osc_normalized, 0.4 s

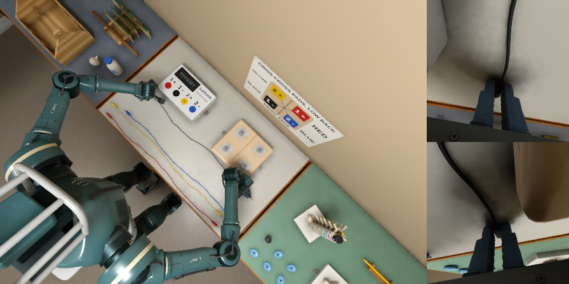R 470 -385 17, -1 -61 -79, 100 -1 -1, 11. L 481 357 17, 1 48 -87, -100 4 0, 10. Base. Camera 410 -205 1177, 11 10 -99, 70 -71 0

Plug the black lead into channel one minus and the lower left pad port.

[0.020, 0.151, 0.246, 0.169, -0.359, -0.063, 1.00, 0.051, -0.148, 0.320, -0.137, -0.407, 0.163, 1.00, 0.000, 0.000, 0.000]
